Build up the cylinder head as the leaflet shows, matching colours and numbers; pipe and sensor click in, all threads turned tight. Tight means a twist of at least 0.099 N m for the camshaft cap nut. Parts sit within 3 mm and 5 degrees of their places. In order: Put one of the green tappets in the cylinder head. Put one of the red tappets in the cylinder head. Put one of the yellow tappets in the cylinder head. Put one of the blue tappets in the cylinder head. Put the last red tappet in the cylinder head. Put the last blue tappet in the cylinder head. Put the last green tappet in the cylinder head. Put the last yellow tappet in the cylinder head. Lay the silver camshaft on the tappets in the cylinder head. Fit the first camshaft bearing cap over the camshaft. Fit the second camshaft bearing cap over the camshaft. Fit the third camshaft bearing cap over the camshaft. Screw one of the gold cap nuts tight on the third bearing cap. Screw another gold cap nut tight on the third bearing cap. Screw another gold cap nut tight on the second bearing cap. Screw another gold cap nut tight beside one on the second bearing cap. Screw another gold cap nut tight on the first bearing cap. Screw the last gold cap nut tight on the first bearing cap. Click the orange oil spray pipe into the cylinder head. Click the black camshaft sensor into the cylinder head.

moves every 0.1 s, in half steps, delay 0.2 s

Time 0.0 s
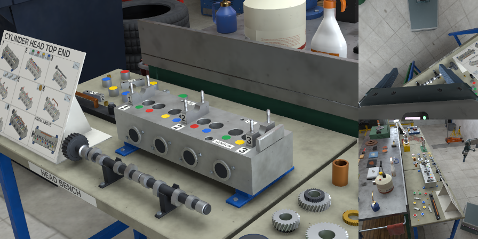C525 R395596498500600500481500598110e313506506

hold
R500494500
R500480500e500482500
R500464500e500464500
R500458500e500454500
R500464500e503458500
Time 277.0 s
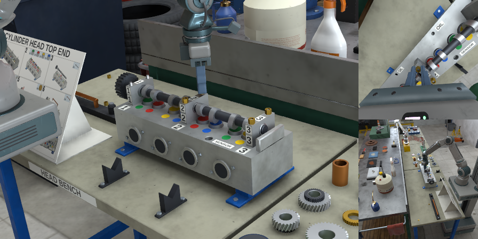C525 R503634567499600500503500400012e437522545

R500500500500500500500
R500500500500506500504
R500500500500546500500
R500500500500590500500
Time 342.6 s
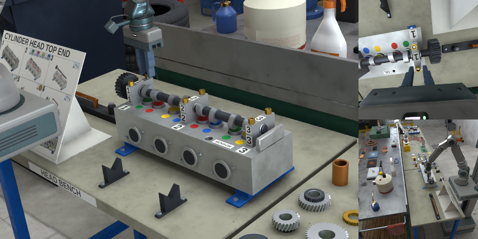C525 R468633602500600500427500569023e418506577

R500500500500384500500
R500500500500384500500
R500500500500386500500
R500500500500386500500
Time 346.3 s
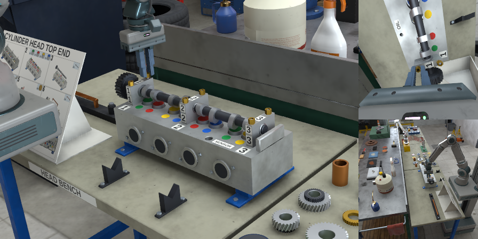C525 R467634602500600500412500453012e422508568

R499498499500614500500
R499498499499614499500e488498522
R499498499500616500500
R499498499500616500500
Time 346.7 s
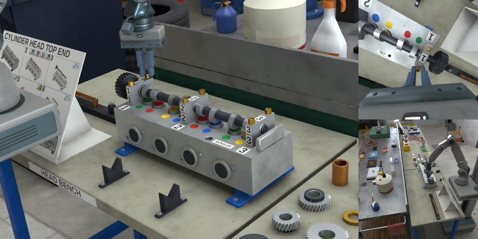C525 R467634602500600500403500525012e419507574

R499498499500616500500
R499498499500616500500
R499498499500616500500
R499498499500614500500
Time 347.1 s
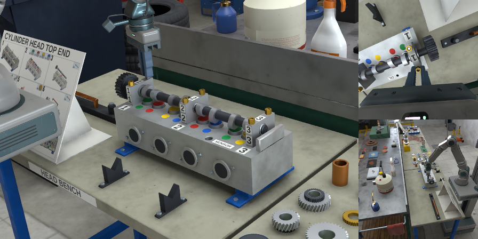C525 R468634602500600499463501593012e417506579

R499498499500614500500
R499498499500616500500
R499498499500616500500
R499498499500616500500
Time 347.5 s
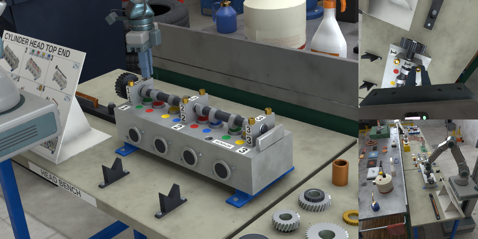C525 R468634602500600499534501594012e415506585

R499498499500616500500
R500498500500616500500
R500498500500616500500
R500498500500614500500
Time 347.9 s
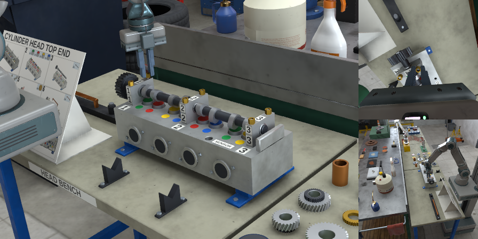C525 R468634602500600500596501527012e413507591

R500498500500614500500
R500498500500616500500
R500498500500616500500
R500498500500590500500e490504521
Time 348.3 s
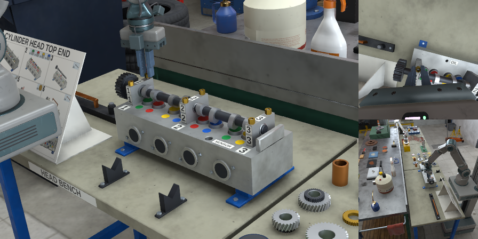C525 R468634602499600500585500447012e410508598

R501496499500546500500
hold
hold
R501496499499500499511
